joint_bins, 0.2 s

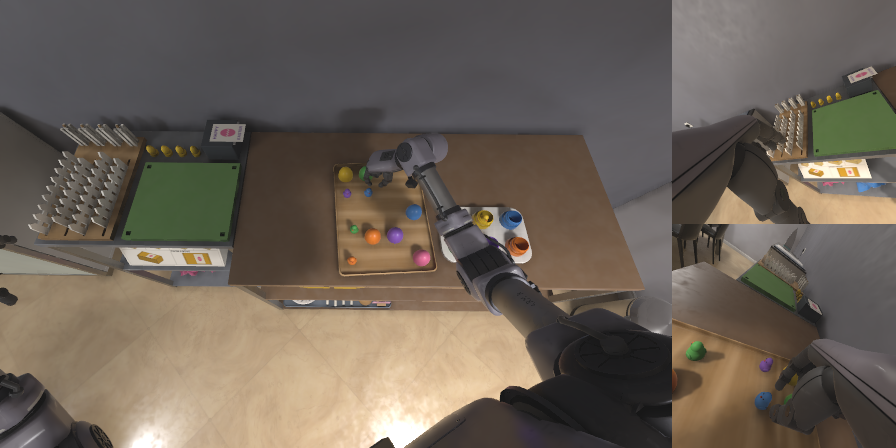R joints 19 22 79 48 -72 -47, 549 -360 86, 0 1 -100, 76 65 0, 9, tips 15 30 125, 22 63 126, 5 43 74, -11 40 66, -27 37 59. L joints 37 28 99 28 -97 4, 594 426 366, 0 0 -100, -100 0 0, 96, tips 15 12 123, 26 -105 124, 5 -106 125, -16 -106 122, -40 -102 103. Torso joints 662. Camera 210 -28 851, 33 -19 -92, -49 -87 0

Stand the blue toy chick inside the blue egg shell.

134 122 122 122 128 128 23 128 128 128 128 128 128 128 128 128 128 128 128 128 128 128 128 128 128 128 128 128 255 128 128 128 128 128 128 128 128 128 128 128 128 128 128 128 128
